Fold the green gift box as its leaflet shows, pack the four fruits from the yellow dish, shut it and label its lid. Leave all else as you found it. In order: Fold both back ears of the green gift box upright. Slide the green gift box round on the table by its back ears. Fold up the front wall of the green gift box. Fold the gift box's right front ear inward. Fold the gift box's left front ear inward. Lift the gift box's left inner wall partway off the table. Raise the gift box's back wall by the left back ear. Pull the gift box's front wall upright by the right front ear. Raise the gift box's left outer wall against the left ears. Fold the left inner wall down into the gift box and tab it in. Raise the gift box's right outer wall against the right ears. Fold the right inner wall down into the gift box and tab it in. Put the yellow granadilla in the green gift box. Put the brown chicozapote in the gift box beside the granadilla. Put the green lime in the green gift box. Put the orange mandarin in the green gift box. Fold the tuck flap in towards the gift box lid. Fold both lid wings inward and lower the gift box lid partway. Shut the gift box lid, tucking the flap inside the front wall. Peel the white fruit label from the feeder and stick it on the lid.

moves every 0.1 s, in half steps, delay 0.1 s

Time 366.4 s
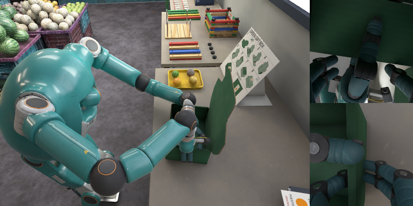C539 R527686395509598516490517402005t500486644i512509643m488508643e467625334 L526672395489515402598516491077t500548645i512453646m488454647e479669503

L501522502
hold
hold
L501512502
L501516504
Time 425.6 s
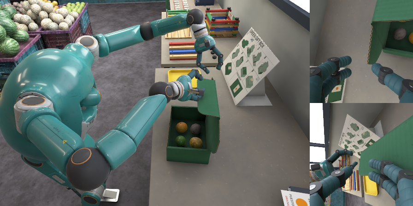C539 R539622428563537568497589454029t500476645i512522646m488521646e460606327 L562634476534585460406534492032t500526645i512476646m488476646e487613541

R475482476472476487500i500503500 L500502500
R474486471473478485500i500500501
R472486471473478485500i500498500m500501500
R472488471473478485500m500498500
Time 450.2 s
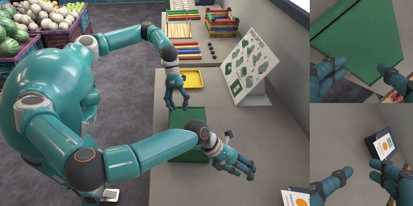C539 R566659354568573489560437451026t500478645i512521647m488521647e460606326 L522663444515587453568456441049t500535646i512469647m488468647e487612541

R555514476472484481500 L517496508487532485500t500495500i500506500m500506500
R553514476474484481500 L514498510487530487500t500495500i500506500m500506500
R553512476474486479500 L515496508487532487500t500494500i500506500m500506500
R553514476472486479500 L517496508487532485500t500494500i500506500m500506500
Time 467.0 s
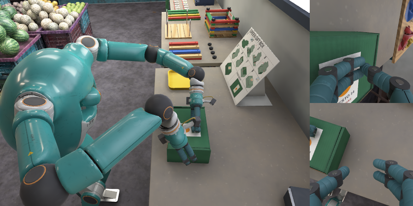C539 R521646369535593515530504405039t500471646i512527646m488528647e443603314 L538672421494565424495424435000t500507645i512498646m488498646e493635520

L500518498
L500514498
L500504498
L500494498
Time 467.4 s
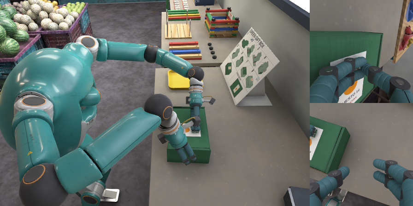C539 R521646369535593515530504405039t500471646i512527646m488528647e443602314 L538673422494565424495424435000t500507645i512500645m488499645e493636522

L500492498
hold
hold
hold
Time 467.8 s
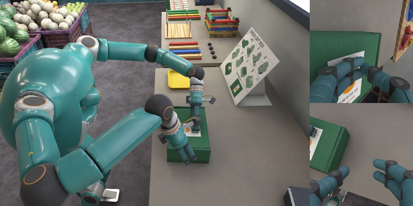C539 R521646369535593515530504405039t500471646i512527646m488528647e443603314 L538672422494565424495424435000t500507645i512498646m488498646e493635522

hold
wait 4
L497468514502500499500t500501500i500498500m500499500
R498500501 L495438530507500496500t500510501i500489501m500489501
R498500501 L492440560516498492500t500519501i500479501m500479501
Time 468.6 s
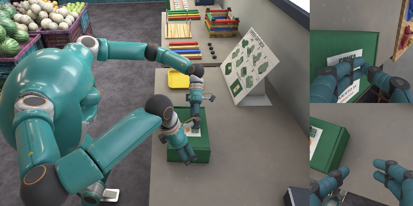C539 R521647369534593515530504405039t500471646i512527646m488528647e443603314 L538668424495566425494425435000t500507645i512497646m488497646e493634523

L488464584523496489500t500520500i500477500m500477500
L488474596524496487500
L488476596524498487500e472446565
L486474595526498488500
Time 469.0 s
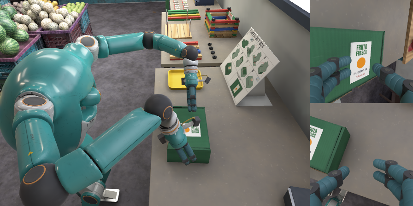C539 R521647369534593515530504405039t500471646i512527646m488528647e443602314 L536660442503577436490436423036t500528645i512474646m488474646e490622536

L486474595526496488500
L488474596526496488500
L488476596526498488500
L488474596526498488500
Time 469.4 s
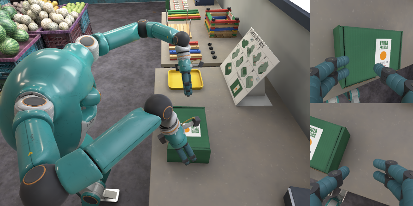C539 R521647369535593515530504405039t500471646i512527646m488528647e443603314 L533654463512587451487453413040t500529645i512472646m488472646e482612548

L488474594526496488500
L488474596526496488500
L487478587523496489500
L493486554516498494500
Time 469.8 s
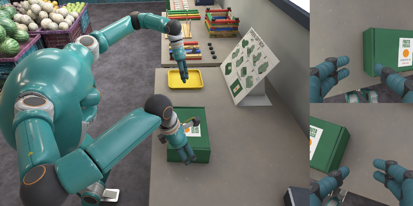C539 R521647369535593515530504405039t500471646i512527646m488528647e443603314 L531649484521592468486471405040t500529645i512472646m488472646e473604558

L498496518
hold
hold
hold
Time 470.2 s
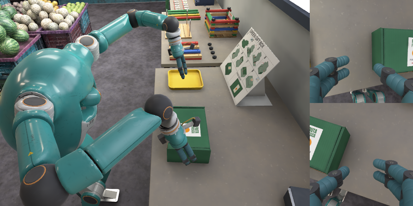C539 R521647369534593515530504405039t500471646i512527646m488528647e443603314 L530648488523593473486476404040t500529645i512472646m488472646e469602561

hold
hold
hold
hold
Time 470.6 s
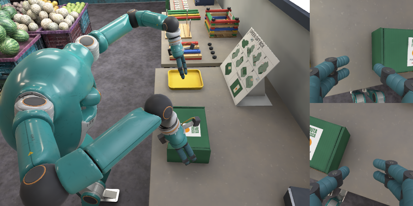C539 R521647369534593515530504405039t500471646i512527646m488528647e443603314 L530648488523593473486476404040t500529645i512472646m488472646e469602561

hold
hold
hold
hold
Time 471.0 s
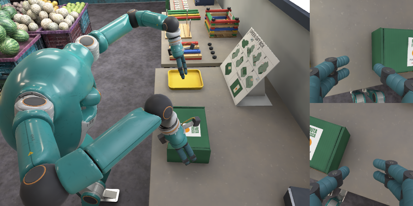C539 R521647369534593515530504405039t500471646i512527646m488528647e443603314 L530648488523593473486476404040t500529645i512472646m488472646e469602561

done
